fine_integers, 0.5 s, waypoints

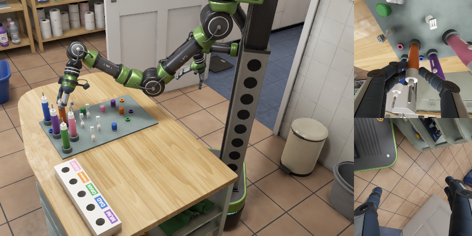R 184 -219 760, 36 0 -93, 93 0 36, 126, tips 0 -75 146, 12 74 147, -12 74 147. L 687 416 947, 37 10 -92, -37 93 -5, 21, tips 0 20 146, 12 -19 147, -12 -18 147. Base. Camera 103 1579 1806, 6 -80 -59, -99 -12 6
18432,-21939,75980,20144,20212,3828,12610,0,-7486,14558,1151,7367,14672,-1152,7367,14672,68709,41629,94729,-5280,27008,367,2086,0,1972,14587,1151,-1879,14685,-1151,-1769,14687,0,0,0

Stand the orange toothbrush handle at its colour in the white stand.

18441,-21930,75975,20141,20209,3834,12610,0,-7483,14560,1151,7360,14675,-1152,7360,14675,68725,41646,96255,-5279,27002,368,316,0,622,14060,1151,-855,14371,-1151,-853,14362,18,6,0
